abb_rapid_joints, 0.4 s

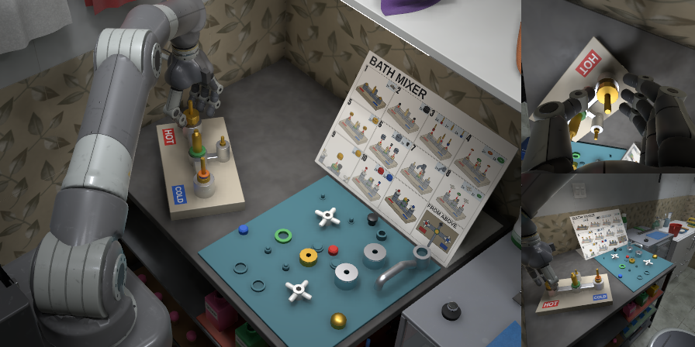R joints -43 67 -4 51 -16 72 8, 621 487 100, 2 0 -100, 98 20 2, 45, tips 0 -35 176, 30 33 178, 0 33 178, -30 33 178. Torso joints 878. Base. Camera -219 -719 1343, 47 53 -71, 75 -66 0
MoveAbsJ [-42.8,67.3,-3.9,50.8,-16.4,71.9,8.2], vmax, fine, tool0;
g_MoveTo 45.2;
Set_thumb [0.0,-35.1,175.7];
Set_index [30.3,33.1,177.9];
Set_middle [0.0,33.4,178.3];
Set_ring [-30.3,33.2,177.9];
Set_torso [878.2];
Set_base [0.0,0.0,0.0];

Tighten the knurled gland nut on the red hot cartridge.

MoveAbsJ [-38.9,67.2,4.9,51.1,-25.5,71.8,-36.2], vmax, fine, tool0;
Set_thumb [0.0,-34.5,175.6];
Set_index [30.3,33.2,177.8];
Set_middle [0.0,33.1,178.3];
Set_ring [-30.3,32.7,177.5];
